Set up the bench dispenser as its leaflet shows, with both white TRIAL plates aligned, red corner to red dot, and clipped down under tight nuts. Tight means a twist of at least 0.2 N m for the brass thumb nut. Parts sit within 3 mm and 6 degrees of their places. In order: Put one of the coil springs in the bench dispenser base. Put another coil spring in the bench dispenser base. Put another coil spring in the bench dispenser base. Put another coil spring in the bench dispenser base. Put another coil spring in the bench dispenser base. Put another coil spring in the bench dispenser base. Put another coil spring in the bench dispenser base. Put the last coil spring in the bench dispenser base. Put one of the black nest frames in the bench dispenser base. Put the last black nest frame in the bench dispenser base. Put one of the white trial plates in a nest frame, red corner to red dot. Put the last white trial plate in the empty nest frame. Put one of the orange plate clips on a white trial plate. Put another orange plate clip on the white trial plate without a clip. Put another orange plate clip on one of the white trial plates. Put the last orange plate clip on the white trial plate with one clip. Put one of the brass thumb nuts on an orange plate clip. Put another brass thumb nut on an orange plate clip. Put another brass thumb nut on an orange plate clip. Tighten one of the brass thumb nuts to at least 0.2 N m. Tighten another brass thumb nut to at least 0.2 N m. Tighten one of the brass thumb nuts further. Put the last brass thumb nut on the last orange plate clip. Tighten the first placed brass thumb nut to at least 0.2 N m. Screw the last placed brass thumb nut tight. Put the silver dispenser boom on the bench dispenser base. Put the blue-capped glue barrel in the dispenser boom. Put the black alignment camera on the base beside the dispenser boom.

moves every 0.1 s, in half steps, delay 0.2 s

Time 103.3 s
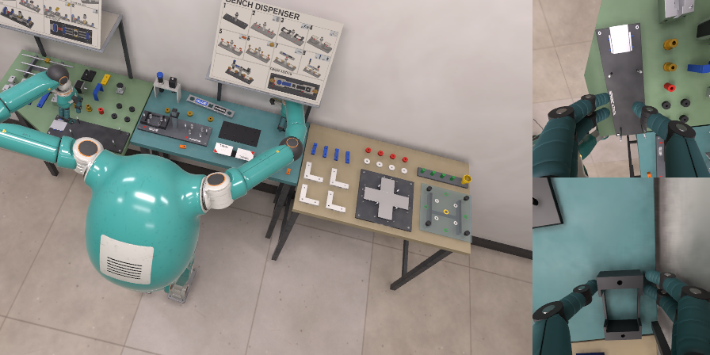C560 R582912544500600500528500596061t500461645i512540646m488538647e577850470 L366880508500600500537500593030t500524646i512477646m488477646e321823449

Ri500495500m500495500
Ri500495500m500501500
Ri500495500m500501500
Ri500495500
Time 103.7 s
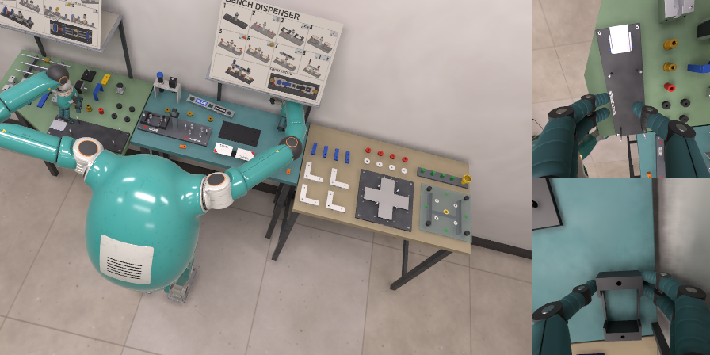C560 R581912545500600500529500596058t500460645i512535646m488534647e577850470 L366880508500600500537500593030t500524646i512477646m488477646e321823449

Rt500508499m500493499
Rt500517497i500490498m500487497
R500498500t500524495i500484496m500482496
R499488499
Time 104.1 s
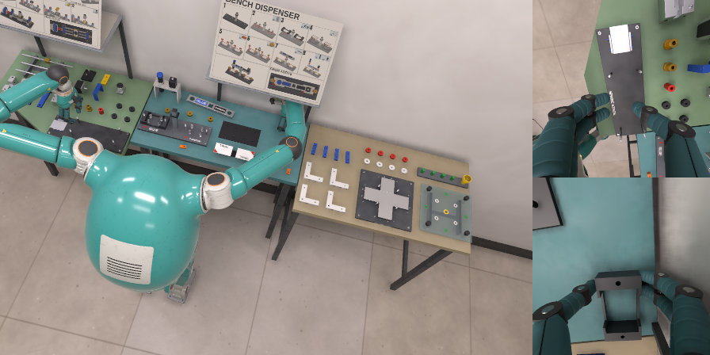C560 R581912545500600500529500596055t500460645i512533647m488533646e577850470 L366880508500600500537500593030t500524646i512477646m488477646e321823449

R496478496500504500500t500523495i500482496m500482496
R479474484500520500500t500523495
R460472473499540499500
R438472461497560500500
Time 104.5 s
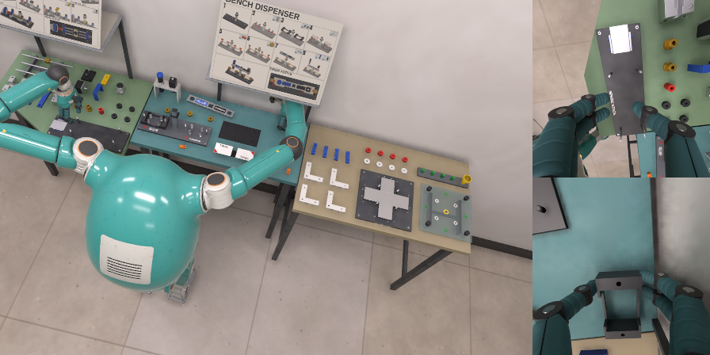C560 R580909544500600500532500595053t500462645i512532646m488532646e577849470 L366880508500600500537500593030t500524646i512477646m488477646e321823449

R422474452499576501500
R416478447499584501500
R413480447497586500500
R412480449496588502500e506482487
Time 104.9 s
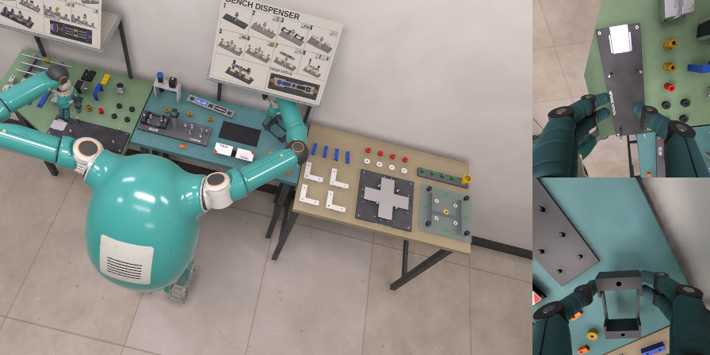C560 R566904535499600501573500569053t500462645i512532646m488532646e582846463 L366880508500600500537500593030t500524646i512477646m488477646e321823449

R411482453497590503500e501482496
R411486456497590503500e497488503
R413490460496590502500e492492512
R413492466496590502500e487492521
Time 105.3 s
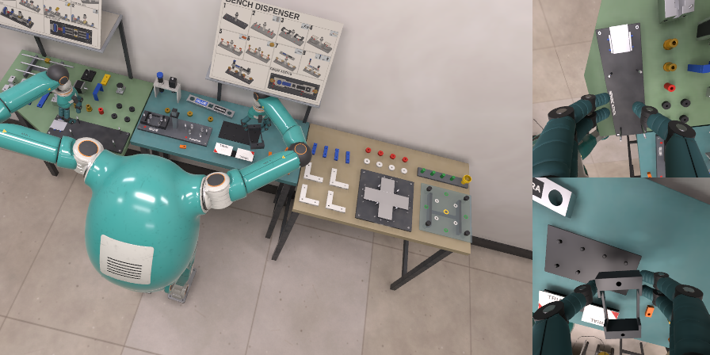C560 R546900525498600501600501509053t500462645i512532646m488532646e583842459 L366880508500600500537500593030t500524646i512477646m488477646e321824449

R415494473496592502500
R414496477496594502500
R411492480496594502500
R409490479496594502500
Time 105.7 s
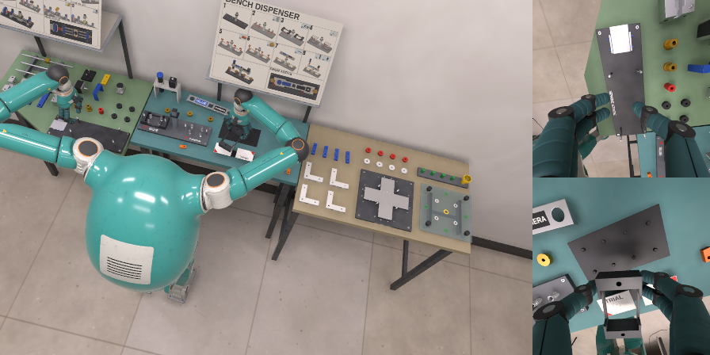C560 R527898518498600501582502443053t500462645i512532646m488532646e581841463 L366880508500600500537500593030t500524646i512477646m488477646e321824449

R417490488496598502500
R428494503496604502500e460494545
R440500522496592502500e460496542
R450504536497568503500e460502539
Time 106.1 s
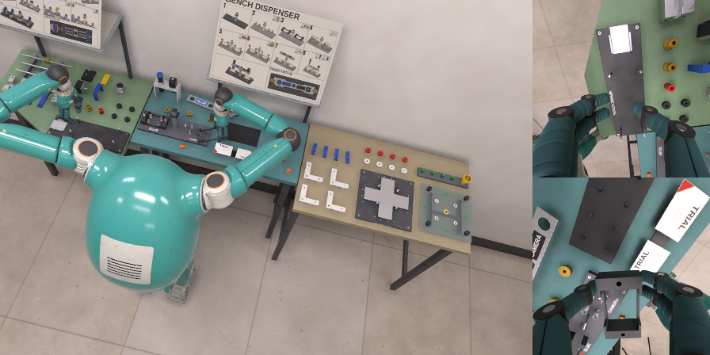C560 R507896515497600501523502403053t500462645i512532646m488532646e574841473 L366880508500600500537500593030t500524646i512477646m488477646e321824449

R461506535497542503500
R470504524499518501500
R478500515
R488500508
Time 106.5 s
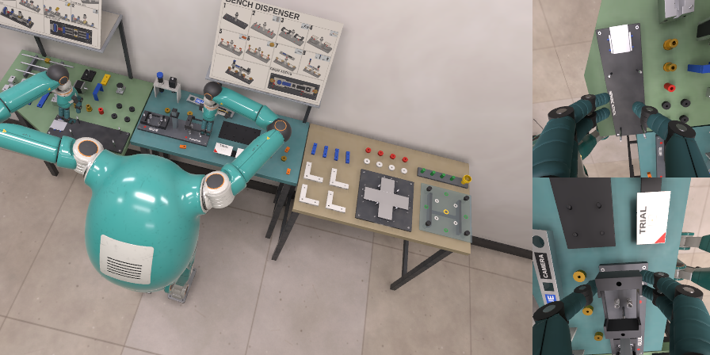C560 R497898522495600500478499402053t500462645i512532646m488532646e565841482 L366880508500600500537500593030t500524646i512477646m488477646e321824449

R495500503
R497500500
hold
hold
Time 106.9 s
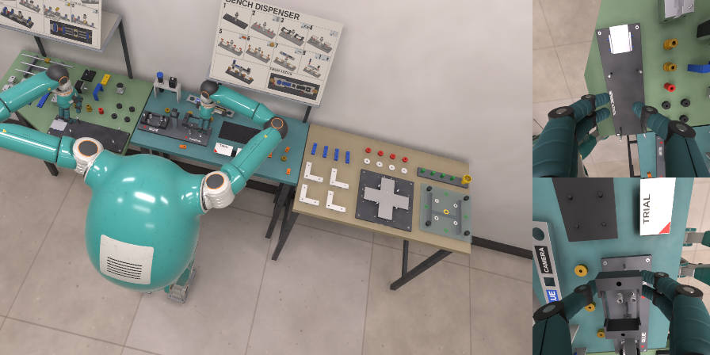C560 R495898523495600501478500402053t500462645i512532646m488532646e562841485 L366880508500600500537500593030t500524646i512477646m488477646e321824449

hold
R501500496501500499500
R501502490
R499502489503498497500
R499500492
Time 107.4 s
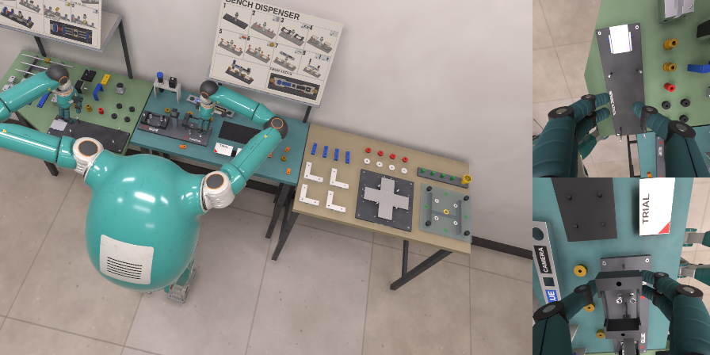C560 R495898523496600501478500402053t500462645i512532646m488532646e562841485 L366880508500600500537500593030t500524646i512477646m488477646e321824449

hold
hold
R500500500
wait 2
R500504497499500499500
R500508497497500500500
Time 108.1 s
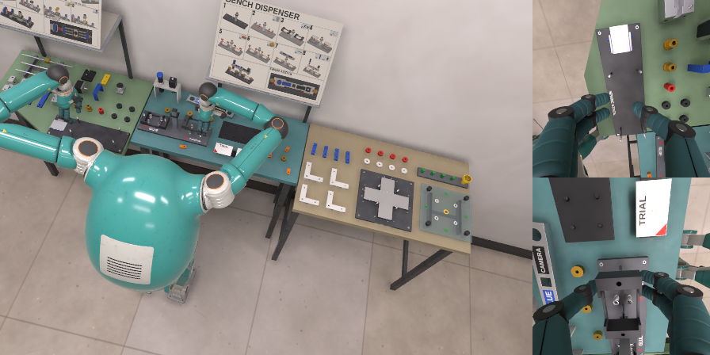C560 R495898521497600502479501402053t500462645i512532646m488532646e562841485 L366880508500600500537500593030t500524646i512477646m488477646e321824449

R500510500
R501510501
hold
hold
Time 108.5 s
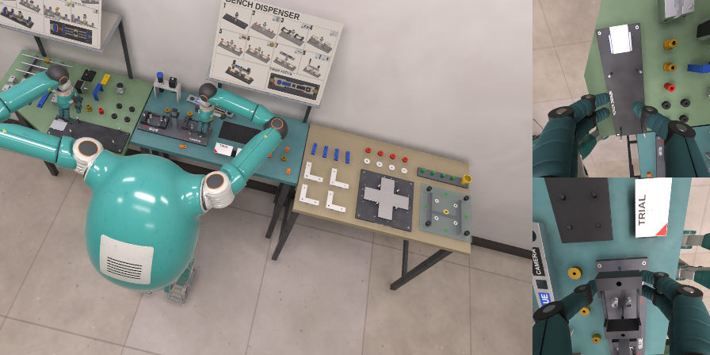C560 R495900521497600501479500402053t500462645i512532646m488532646e562842485 L366880508500600500537500593030t500524646i512477646m488477646e321824449

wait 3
R501500499
hold
hold
R501508499
R501518499
R503530500
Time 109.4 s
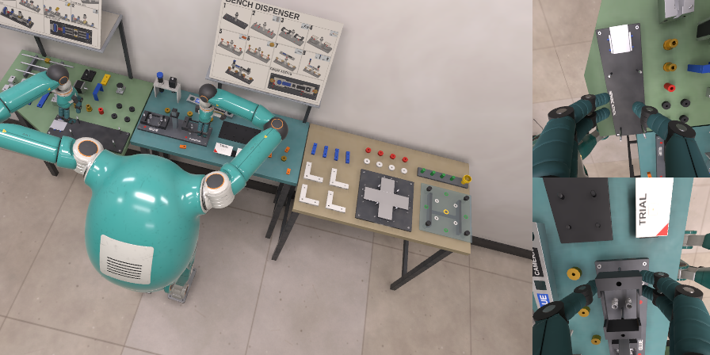C560 R495901521497600501479500402053t500462645i512532646m488532646e562842485 L366880508500600500537500593030t500524646i512477646m488477646e321824449

R503536500
R503532500
R503522500t500518497i500487498m500487498
R503512500t500506499i500495499m500495499
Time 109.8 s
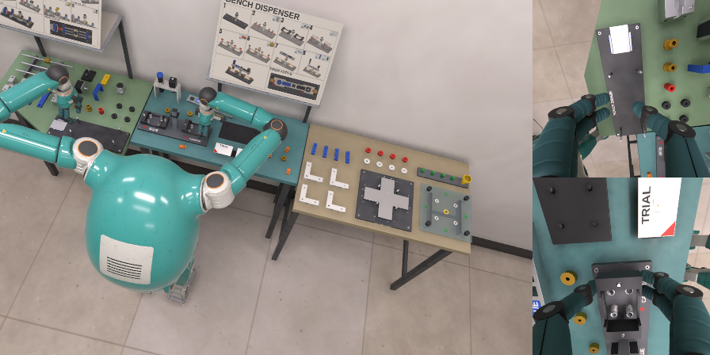C560 R495906521497600501479500402053t500462645i512532646m488532646e562845485 L366880508500600500537500593030t500524646i512477646m488477646e321824449

Rt500499500i500501500m500501500
Rt500498500i500502500m500502500
Rt500497500i500503500m500503500
Rt500496500i500504500m500504500
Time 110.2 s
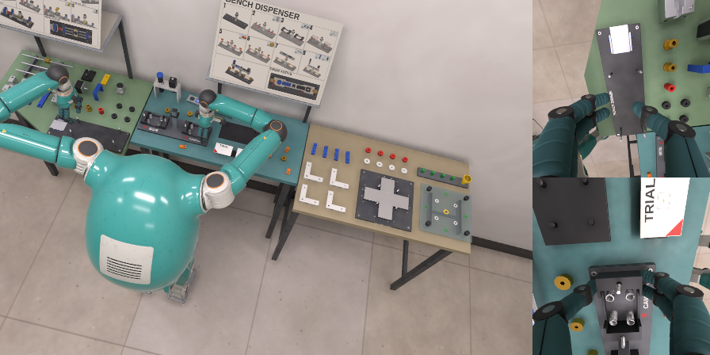C560 R495909521497600501479500402055t500461645i512533646m488533646e562847485 L366880508500600500537500593030t500524646i512477646m488477646e321824449

Rt500495500i500507500m500507500
Rt500498500
Rt500501500
hold
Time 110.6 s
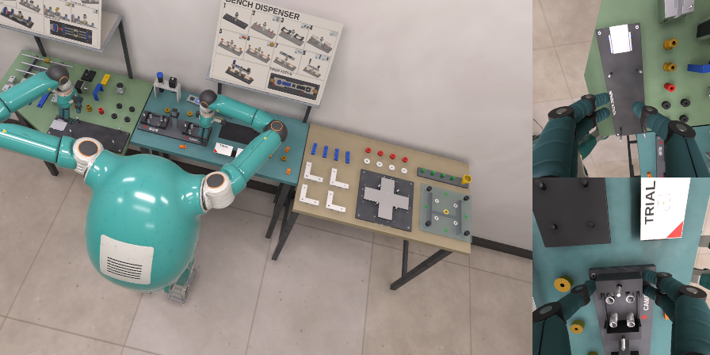C560 R495909521497600501479500402064t500457645i512538647m488538646e562847485 L366880508500600500537500593030t500524646i512477646m488477646e321824449

R500498500
R500486500
R499474499t500501500i500499500m500499500
R493470499500498500500
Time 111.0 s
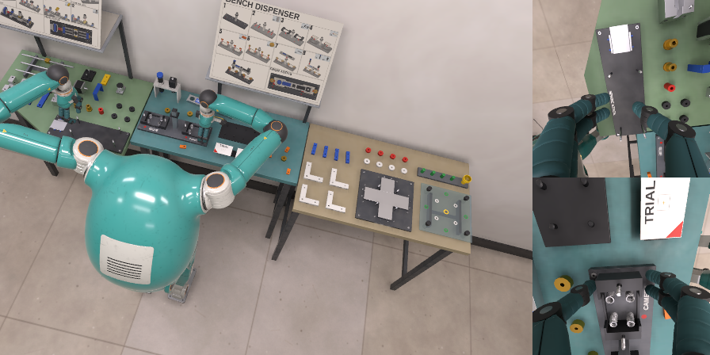C560 R495909521497600501479500402067t500457645i512541646m488541646e562847485 L366880508500600500537500593030t500524646i512477646m488477646e321824449

R489472498500496497500t500504500i500497500m500496500
R484480494499496499500t500506500i500496500m500496500
R482488490500496500500t500503500i500497500
R482494487500496500500t500503500i500497500m500497500
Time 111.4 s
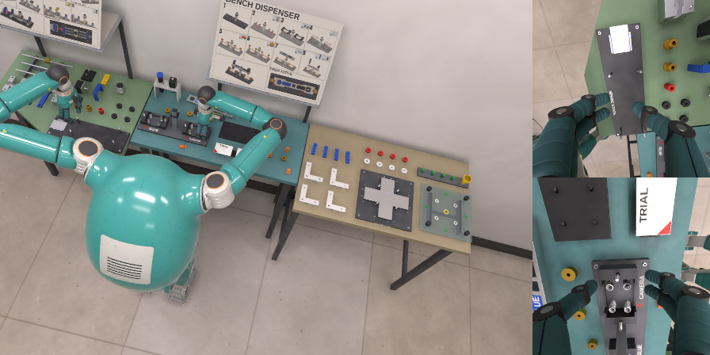C560 R493903520498600501481500402063t500459645i512540646m488540646e561844485 L366880508500600500537500593030t500524646i512477646m488477646e321824449

R482498487499496499500t500510499i500492499m500492499
R482502484499496499500t500501500i500499500m500499500
R481504483499496499500t500507500i500495500m500495500
R479504481500494500500t500502501
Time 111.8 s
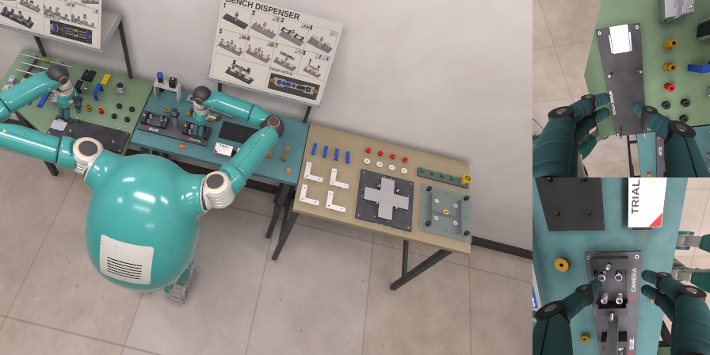C560 R489902518498600500484500401050t500467645i512534646m488534646e559843487 L366880508500600500537500593030t500524646i512477646m488477646e321824449

R479504481500494500500t500504500
R479506481499496499500t500511498i500491499m500491499e488494508
R481508483499496499500t500505500i500495500m500496500
R481508483500496500500i500496500m500496500
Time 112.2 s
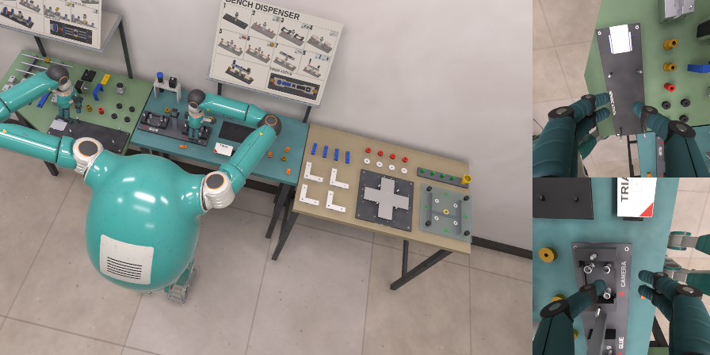C560 R485903513499600500488499401044t500470645i512531646m488531646e556844489 L366880508500600500537500593030t500524646i512477646m488477646e321824449

R479510481500494500500t500501500
R479508481499494499500t500509498i500493499m500493499
R479508484499496499500t500504500i500496500m500496500
R478510486499496499500t500502501i500496501m500496501
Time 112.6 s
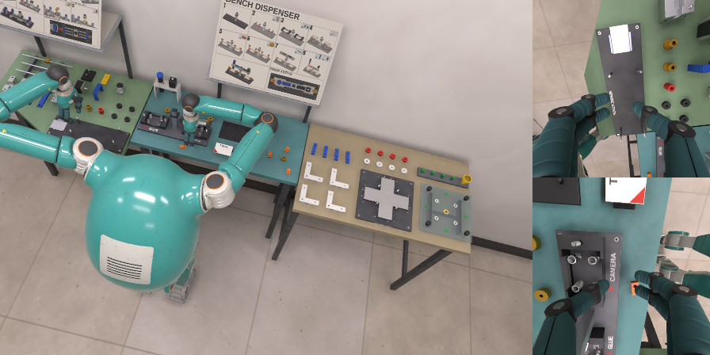C560 R480905509499600499492499400033t500476645i512526646m488526646e553844491 L366880508500600500537500593030t500524646i512477646m488477646e321823449

R479512484500494500500t500500502i500497501m500497501
R479512484500494500500t500499500i500499500m500499500
R482510487t500506499i500495499m500495499
R487506491500498500500t500501500i500498500m500498500
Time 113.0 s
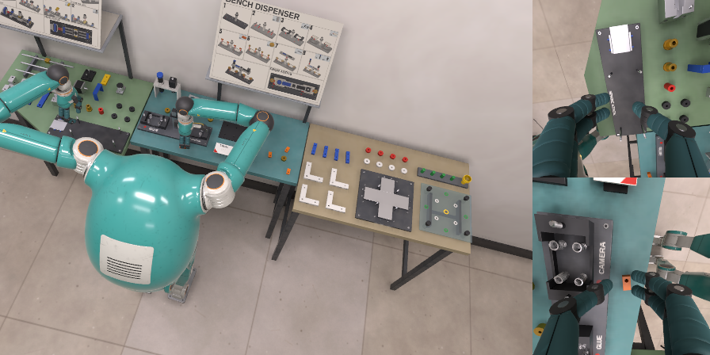C560 R475907506500600499496499400024t500480646i512521647m488521647e549845493 L366880508500600500537500593030t500524646i512477646m488477646e321823449

R493504496500498500500t500504499i500497499m500497499
R496502499t500498501i500500501m500500501
R499502499
hold
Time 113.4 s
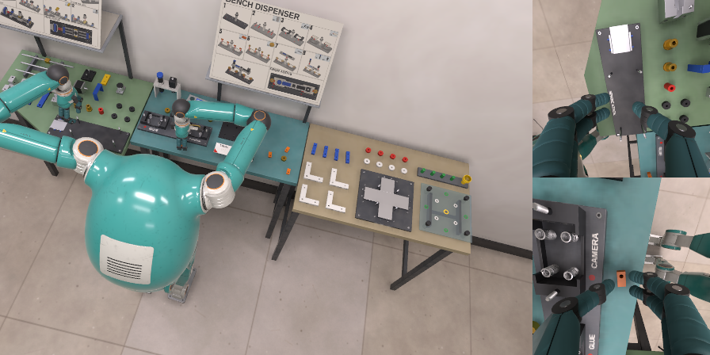C560 R473908505500600499497499400018t500483645i512518646m488518646e546846494 L366880508500600500537500593030t500524646i512477646m488477646e321823449

Rt500499500
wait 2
R499510499
R499522499
R499524499
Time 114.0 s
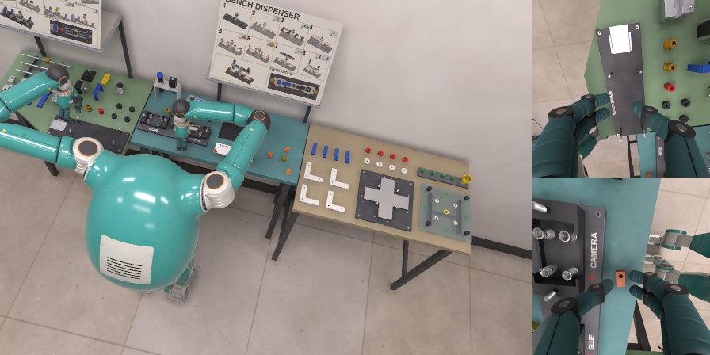C560 R472909504500600499497499400021t500481645i512519647m488519647e546846495 L366880508500600500537500593030t500524646i512477646m488477646e321823449

R499520501t500504500i500494499m500495499
Rt500505500m500494499
Ri500494499
Rt500505500i500495500m500495500
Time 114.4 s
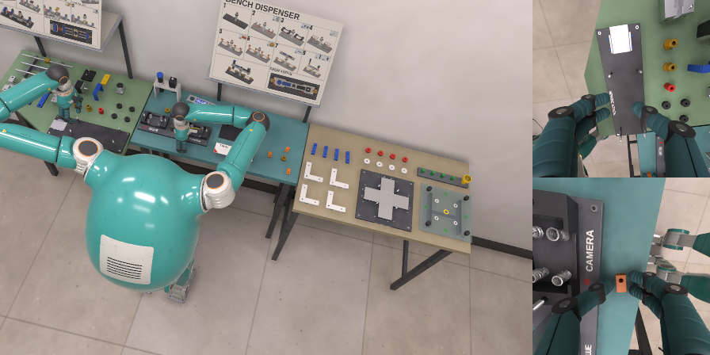C560 R472913504500600499497499400017t500482645i512516647m488517647e546849495 L366880508500600500537500593030t500524646i512477646m488477646e321823449

Rt500505500i500495500m500496500
Rt500501500i500501500m500501500
Rt500503499i500498499m500498499
Rt500503498
Rt500504499i500496499m500496499
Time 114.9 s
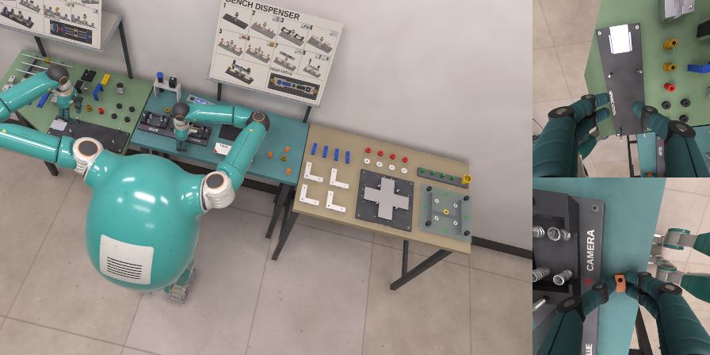C560 R472913505500600499497499400011t500485646i512513647m488514647e546849495 L366880508500600500537500593030t500524646i512477646m488477646e321823449

R500502497499498501500t500504499
R501498499499494501500
R501498499499486499500
R500498500500474500500
R500498500500452500500
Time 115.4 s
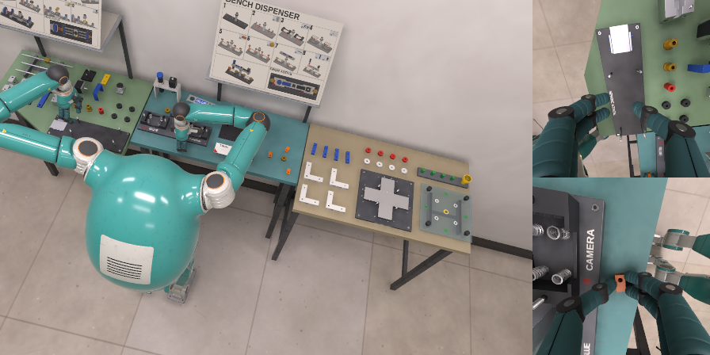C560 R472913504500600499501499400010t500485646i512512647m488513647e546849495 L366880508500600500537500593030t500524646i512477646m488477646e321823449

R500498500500432500500
R500500500500422500500
R500500500500422500500e496494502
R499500499500426500500
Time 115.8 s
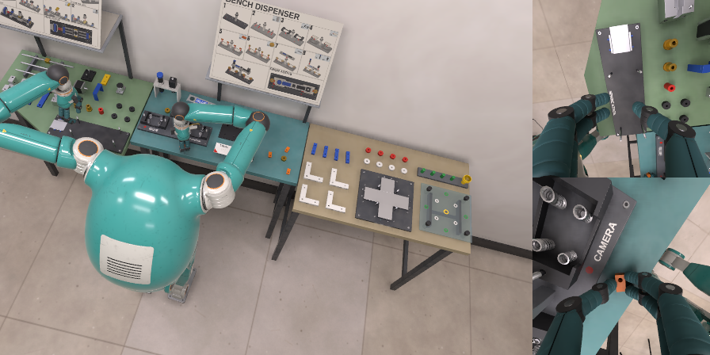C560 R472912504501600499540498409010t500485646i512512647m488513647e545849495 L366880508500600500537500593030t500524646i512477646m488477646e321823449

R499500499500434500500
R500502500500454500500
R499504501500474500500
hold
